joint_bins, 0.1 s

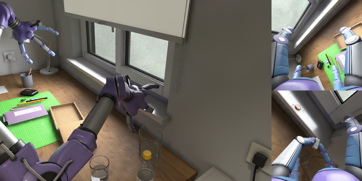R joints 4 39 108 43 -71 135, 676 -463 40, 76 -11 -65, -18 -98 -4, 13, tips 0 -16 179, 120 0 175, 1 17 179, -121 0 175. L joints 30 -9 121 46 -136 122, 659 208 237, 68 -7 -73, -25 -96 -14, 195, tips 0 110 179, 110 0 179, 0 -110 179, -110 0 179. Camera -98 -832 523, 80 44 -42, 50 -87 4

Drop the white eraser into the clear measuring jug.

122 140 133 136 116 149 0 128 128 128 127 128 128 128 127 127 129 128 128 128 128 128 128 128 128 255 128 128 128 128 128 128 128 128 128 128 128 128
